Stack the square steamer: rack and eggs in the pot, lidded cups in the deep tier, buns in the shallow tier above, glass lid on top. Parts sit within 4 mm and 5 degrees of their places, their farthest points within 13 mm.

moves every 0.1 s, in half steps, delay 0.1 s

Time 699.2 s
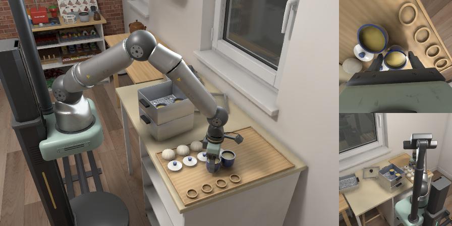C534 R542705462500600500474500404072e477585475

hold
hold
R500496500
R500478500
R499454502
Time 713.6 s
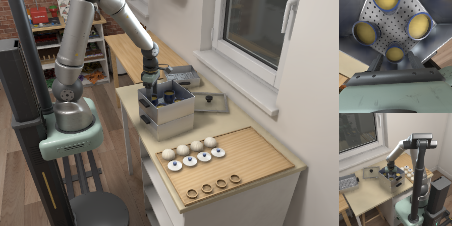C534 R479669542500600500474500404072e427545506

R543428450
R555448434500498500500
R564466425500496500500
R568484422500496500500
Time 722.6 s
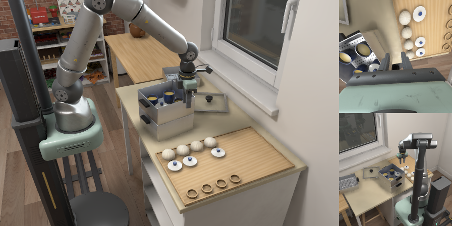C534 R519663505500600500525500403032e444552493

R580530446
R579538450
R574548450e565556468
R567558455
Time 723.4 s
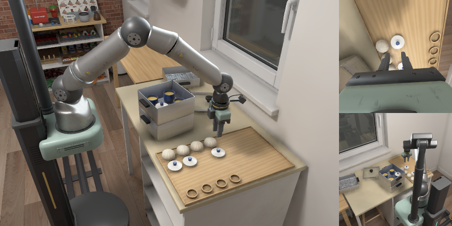C534 R550689485500600500525500403032e475579482

R509558496
R503536499
R502514501
hold
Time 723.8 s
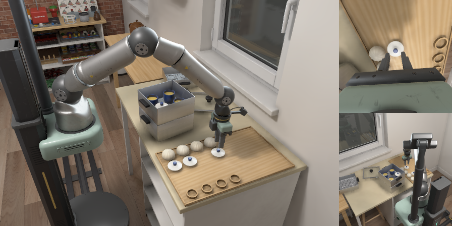C534 R551697485500600500525500403032e478584481

R500500500
hold
R498510499
R498528499
R500540500
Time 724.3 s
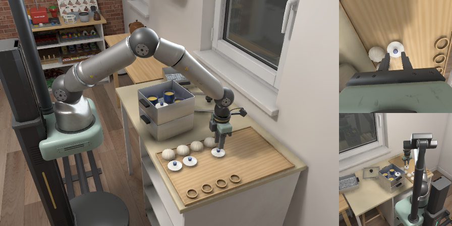C534 R551700484500600500525500403032e479586481

R500538500
R500526500
hold
hold
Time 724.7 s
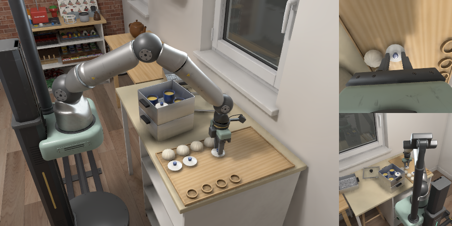C534 R551706484500600500525500403032e481589481

R500500500
hold
R500500500500498500479
hold
hold
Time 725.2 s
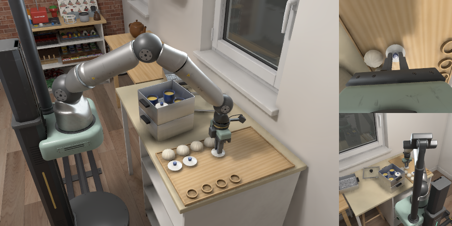C534 R551706484500600500526500403015e481589481

hold
R500488500
R500468500500500500495
R496444503
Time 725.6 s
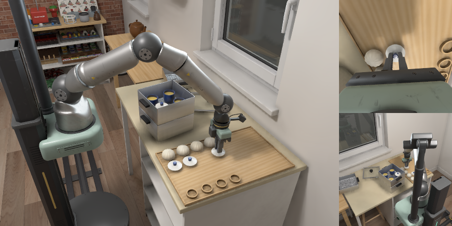C534 R551703484500600500526500403015e480587481

R495422506
R488408514
R480408526
R472412538
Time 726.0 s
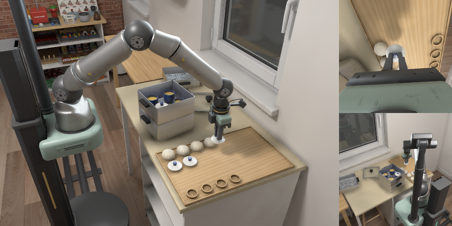C534 R548684488501600500526500403015e472575483

R463422547
R457430555
R451440563
R448450568
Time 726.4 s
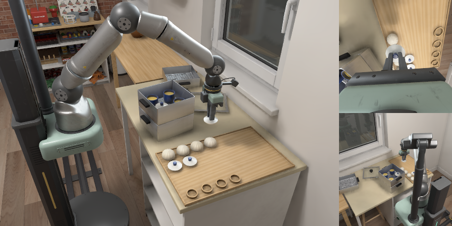C534 R539668500501600500526500403015e461563489

R445456571
R444460572
R443464574e453470521
R443468574
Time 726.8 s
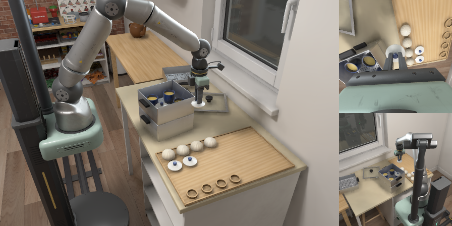C534 R528660514501600500526499403015e453557494

R441470573
R443480574
R447496570
R457514555
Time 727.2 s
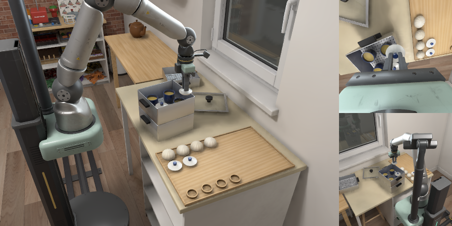C534 R515655530501600500526499403015e443551500

R475528532
R491528513502502501500
R496514504
R499502502500500500500
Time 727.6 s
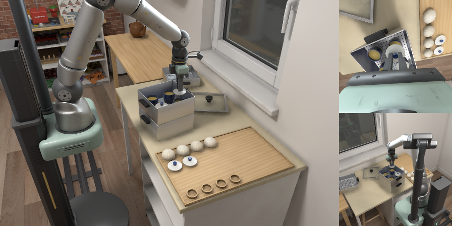C534 R510660536500600500525500403015e442551502

hold
hold
hold
R500518500
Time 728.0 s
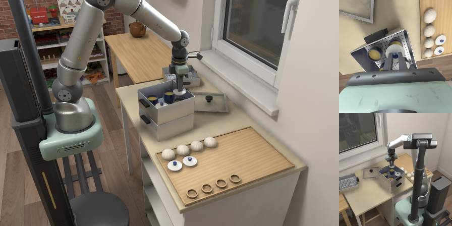C534 R510660536500600500525500403015e442551503

R502538501
R502546501
R500544500
R501534498
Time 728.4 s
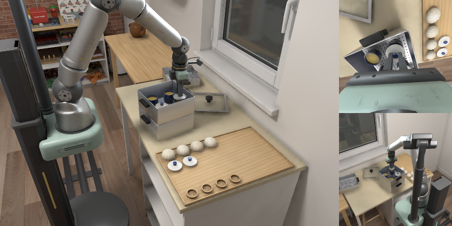C534 R510669537500600500525500403015e447554504

R501524498
R500512500
hold
hold
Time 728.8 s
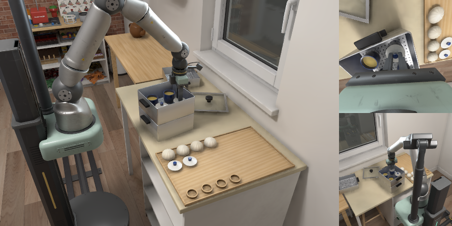C534 R510672536500600500525500403015e449555504

R500500500
hold
hold
hold
R500500500500500500518
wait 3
R500490500
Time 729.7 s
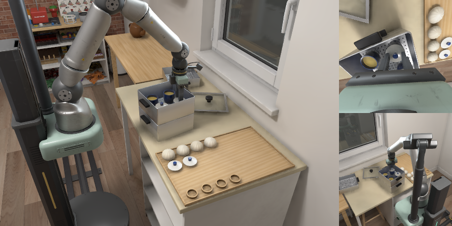C534 R510672536500600500525500403033e449555504

R501464498
R502444483
R506440452
R512456423
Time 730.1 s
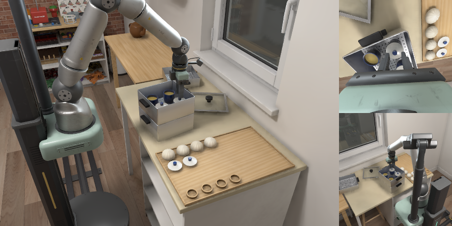C534 R510663533500600500525500403033e443551501

R514482404
R514506395
R514520395
R515526398
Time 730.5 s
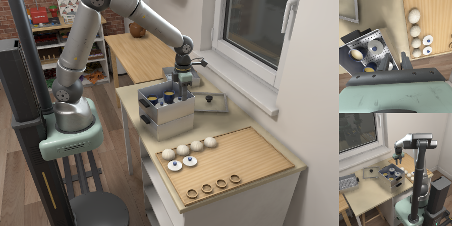C534 R514661512500600500525500403033e442550494

R515530398
R514536400
R514544404
R513556412
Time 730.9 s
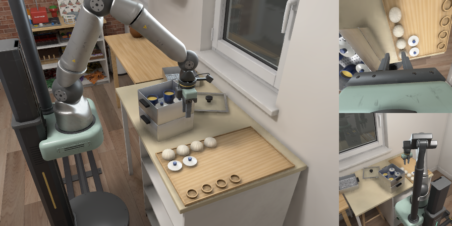C534 R517667492500600500525500403033e445553488

R510568422
R510580436
R507586454
R504582470
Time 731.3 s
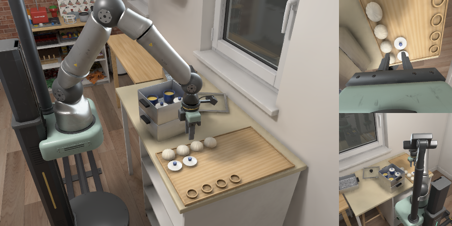C534 R519684474500600500525500403033e457562478

R503566486e535536479
R502546496
R500522500
hold
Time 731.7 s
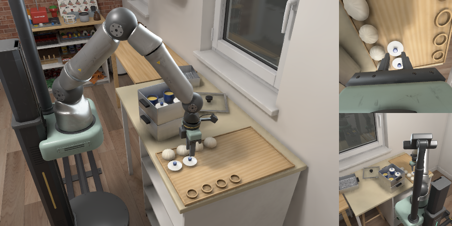C534 R520697471500600500525500403033e463568475

hold
R499520502
R497538501
R497542501
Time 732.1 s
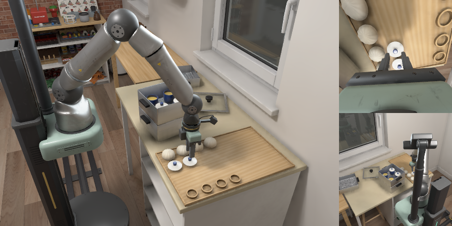C534 R519700471500600500525500403033e465570475

R500534500
R500518500
hold
hold
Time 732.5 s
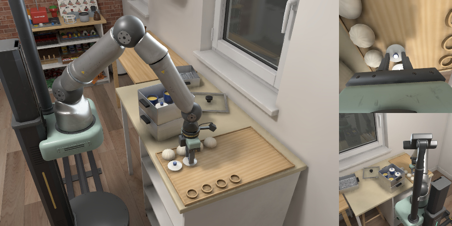C534 R519706471500600500525500403033e468573475

hold
R501500498500500500478
hold
R500500500
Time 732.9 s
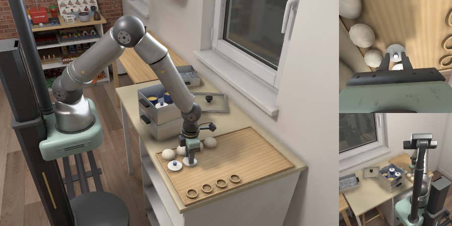C534 R519706471500600500525500403015e468573475

hold
R500496500
R500478500500500500496
R499456502500500500505
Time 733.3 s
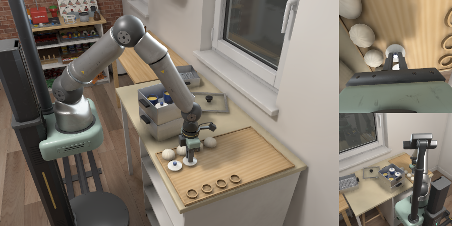C534 R519704471500600500525500403015e467572475

R497430505
R497412510
R496404522500498500500
R493406532500496500500
